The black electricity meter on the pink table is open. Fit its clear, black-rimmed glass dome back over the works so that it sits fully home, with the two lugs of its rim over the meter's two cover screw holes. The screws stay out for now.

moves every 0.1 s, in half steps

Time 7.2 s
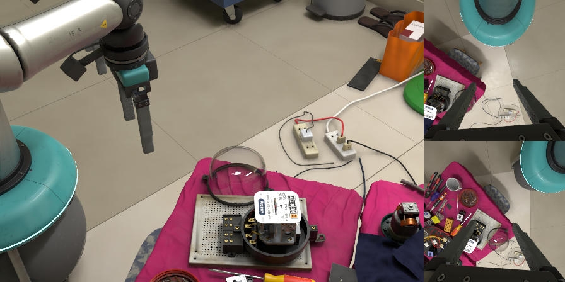C543 R466644409500600500457500590080e422574358 L438644465499600500457500590080e389587511

hold
R500504500 L500504500
R500516500e500514500 L500514500e500514500
R500530500e500532500 L500530500e500532500
R500542500e500544500 L500544500e500544500
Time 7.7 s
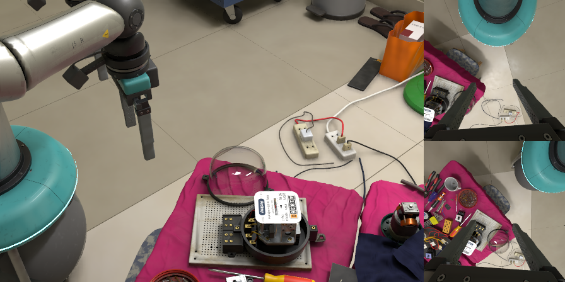C543 R466648409500600500457500590080e422577358 L438649465499600500457500590080e389590511

R500550500e499546502 L500552500e498546499
R500552500e499546502 L500550500e498544499
R500548500e499544502 L500546500e498542499
R500542500e500542500 L500542500e500540500
R500540500e500540500 L500542500e500542500
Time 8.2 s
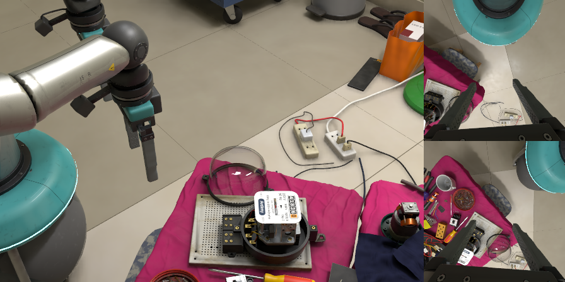C543 R465661409500600500457500590080e422589358 L438662464499600500457500590080e389602510

R500538500e501540498 L500538500e500542500
R500540500e500542500 L500540500e500542500
R500542500e500542500 L500542500e500542500
R500542500e500542500 L500542500e500542500
R500536500e501540498 L500536500e502540501
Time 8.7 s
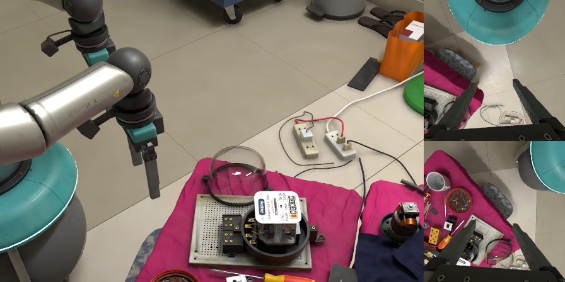C543 R465672409500600500457500590080e422600358 L438673465499600500457500590080e389613510

R500524500e502534496 L500526500e504536502
R500512500 Le504520502
hold
hold
hold
hold
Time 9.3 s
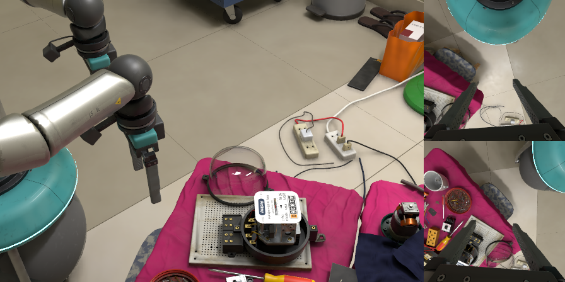C543 R466674409500600500457500590080e422605358 L438675465499600500457500590080e389618511

hold
hold
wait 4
R510506516501510498500
R520514535502520496460
R533520550502528496460
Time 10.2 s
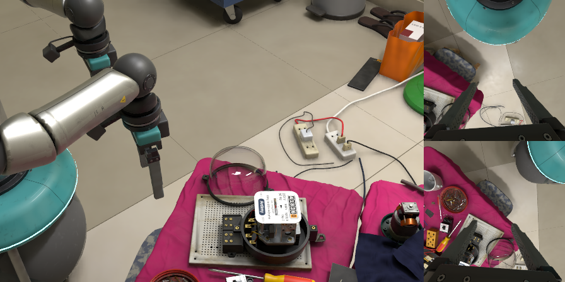C543 R468677414501600501466499594070e423608361 L438675465499600500457500590080e389618511

R537524559503534495460
R536524561503536495462
R534522556501536494500
R531520550502536492500
R527518543504536493500
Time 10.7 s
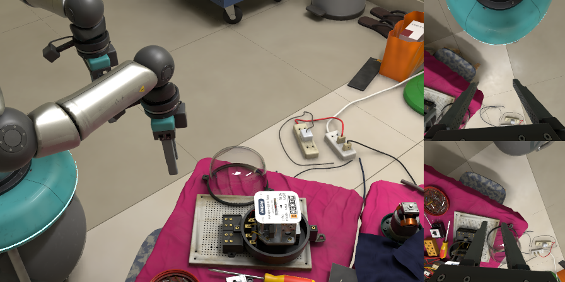C543 R477683429507600502498498600028e426617378 L438675465499600500457500590080e389618511

R530522547504536493500
R535526554503534495500
R539532565503532495500
R540536570503528495500
R533530558502520496500
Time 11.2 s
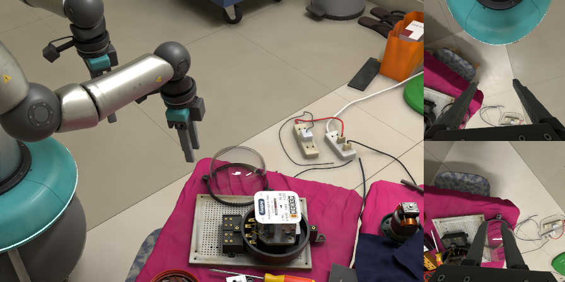C543 R486691445512599502527495596028e429621397 L438675465499600500457500590080e389618511

R522520536500514496500
R511510517
hold
hold
hold
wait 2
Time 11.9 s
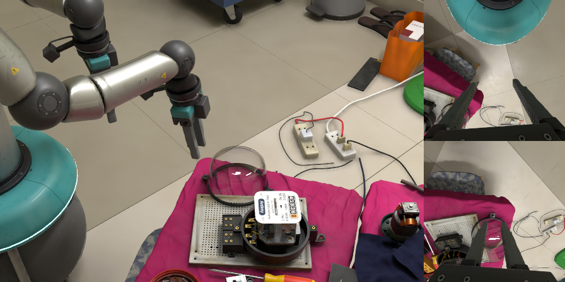C543 R488692448513599501531495595028e431621404 L438675465499600500457500590080e389618511

hold
hold
R502518496501500503500
R505540496
R508568497501502503500
R511584497501502503500
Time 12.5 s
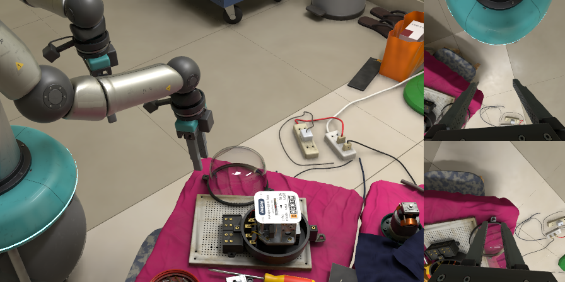C543 R490703448511599501532495595028e432620407 L438675465499600500457500590080e389618511

R511574497
R509550496
R513528493500500500500
R517514493
R513506496
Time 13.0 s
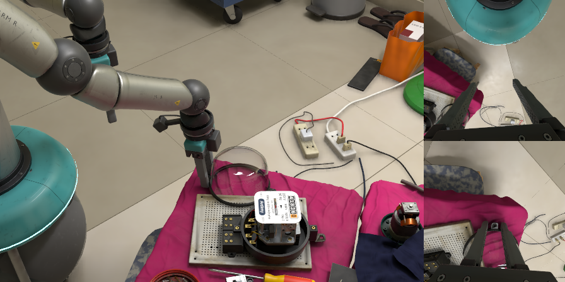C543 R493713446511599502532495595028e438615418 L438675465499600500457500590080e389618511

R508506497
hold
R505506496500500500494
hold
hold
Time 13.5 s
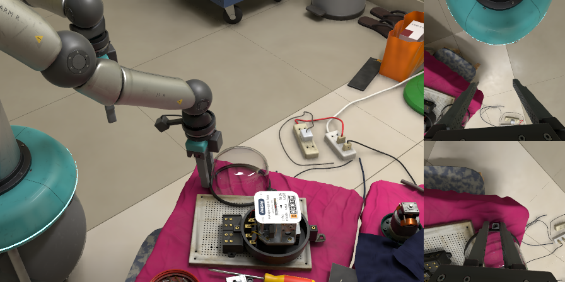C543 R493713446509600501533497594023e440613420 L438675465499600500457500590080e389618511

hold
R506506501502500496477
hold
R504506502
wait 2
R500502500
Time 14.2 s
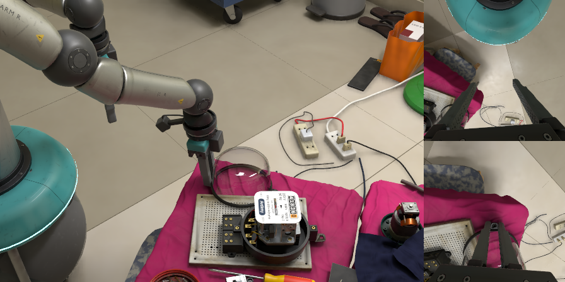C543 R494713446510600501533496594016e441613420 L438675465499600500457500590080e389618511

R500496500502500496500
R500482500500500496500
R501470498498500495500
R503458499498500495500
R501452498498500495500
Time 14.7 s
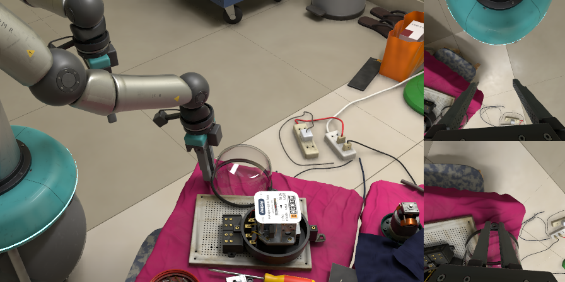C543 R494708446513599501533495594016e436617413 L438675465499600500457500590080e389618511

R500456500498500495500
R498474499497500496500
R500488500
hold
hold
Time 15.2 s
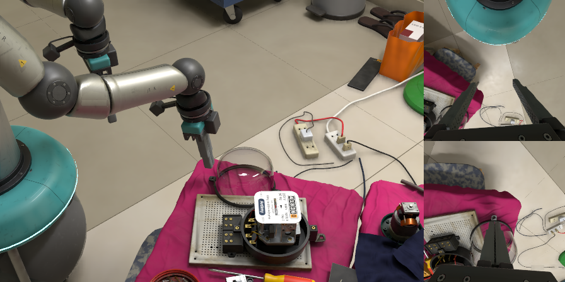C543 R494701446516599500532495594000e434619408 L438675465499600500457500590080e389618511

hold
hold
R500508500502500501528
R499516502504500500500
R499530502509498500500
